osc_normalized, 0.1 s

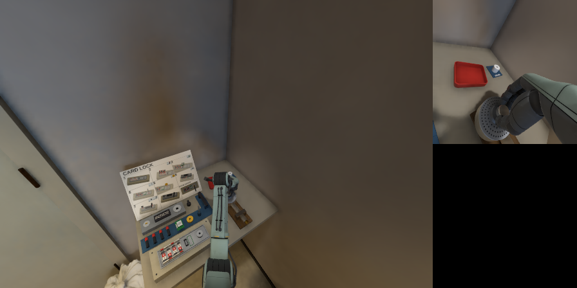R 702 -139 970, -1 -1 -100, 80 -60 -1, 22, tips 20 35 149, 31 75 150, 8 77 149, -13 49 69. Base. Camera 119 -9 1711, 84 -8 -54, -10 -100 0

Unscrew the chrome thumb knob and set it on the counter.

[0.000, 0.000, 0.000, -0.003, 0.012, 0.220, 0.87, 0.000, 0.000, 0.000, 0.000, 0.000, 0.000, 0.000, 0.000, 0.000, 0.000, 0.000, 0.000, 0.000, 0.000, 0.000]
